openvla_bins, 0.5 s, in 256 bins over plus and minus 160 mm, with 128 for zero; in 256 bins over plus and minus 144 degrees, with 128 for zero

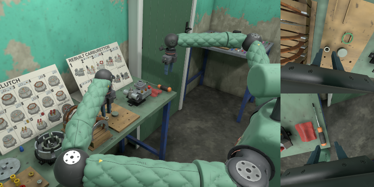R 186 -145 1513, -2 86 52, 63 -39 67, 46. L -181 102 1224, -2 85 52, 62 -40 68, 30. Base. Camera 1626, 2 -86 -52

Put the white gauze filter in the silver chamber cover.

128 128 128 128 128 128 106 128 140 134 128 128 128 69 128 128 128
